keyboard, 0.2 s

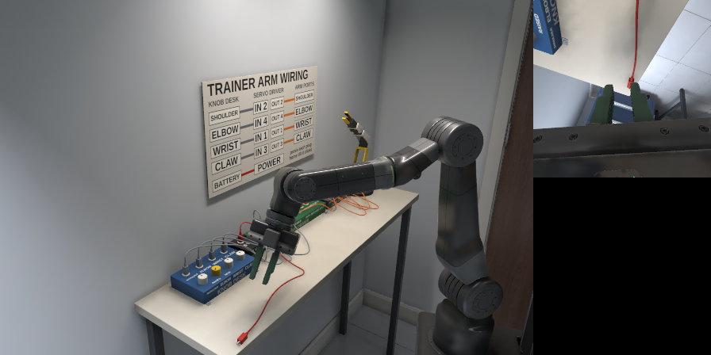R -19 538 826, -34 88 -32, 92 25 -30, 21. Base. Camera 1463, 0 34 94, 100 1 0

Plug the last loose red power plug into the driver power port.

> d1 f7 s23 k6 e5 l1
